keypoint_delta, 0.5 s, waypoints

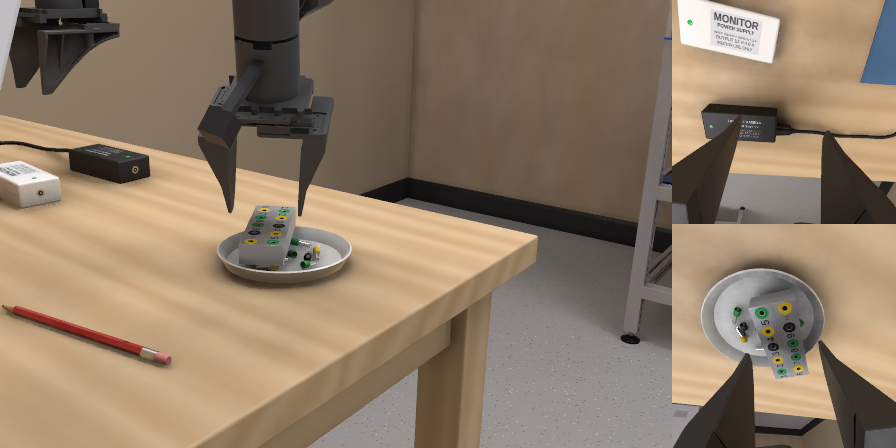R -63 204 676, 0 97 24, -100 -2 6, 62. L -386 141 985, 0 100 -1, -70 1 71, 75. Camera 264, 0 32 95, 100 -1 0

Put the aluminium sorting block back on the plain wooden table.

R500527505496498505508499504
